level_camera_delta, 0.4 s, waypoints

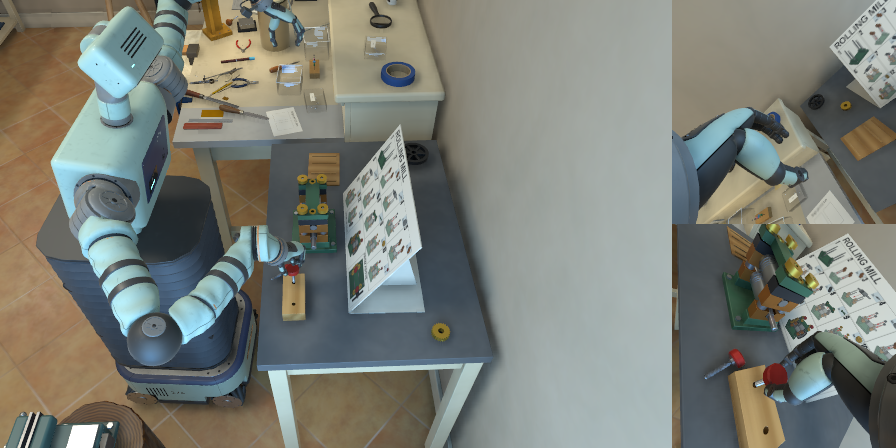R -108 1020 747, -2 100 -2, 77 3 63, 16, tips 13 19 105, 12 58 105, 6 37 54. L -138 731 1308, 0 100 1, -99 0 -14, 48, tips 13 -9 104, 17 -69 106, 4 -70 105. Base. Camera 1113, 0 75 66, 100 0 0

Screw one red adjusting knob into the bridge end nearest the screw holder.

R530420552491455498486t501520495i503481495m500500499 L500500501500500500501t500500500m500500500 B500499499
